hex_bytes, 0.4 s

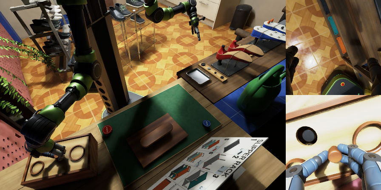R -425 649 229, 5 100 -2, 100 -5 2, 15, tips 0 -16 144, 12 16 146, -12 16 146. L 396 691 1208, 28 95 -13, 4 -15 -99, 126, tips 0 75 145, 12 -74 147, -12 -74 147. Base. Camera 780, -6 76 65, 100 8 0

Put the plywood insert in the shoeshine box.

80E7E796F800800800FFF800800800800800800800800800800800800800800800000800800800800800800800800800800800800
